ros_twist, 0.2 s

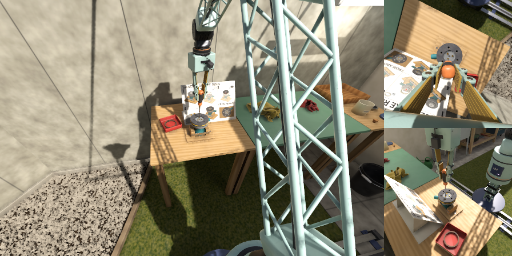R 851 -5 309, 0 0 -100, -28 96 0, 31. Base. Camera 62 195 778, 73 -14 -67, -19 -98 0

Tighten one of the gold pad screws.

twist: {linear: {x: -0.001, y: 0.000, z: 0.025}, angular: {x: 0.00, y: -0.01, z: 0.82}}
gripper: {position: 0.001}
cmd_vel: {linear: {x: 0.000, y: 0.000}, angular: {z: 0.00}}
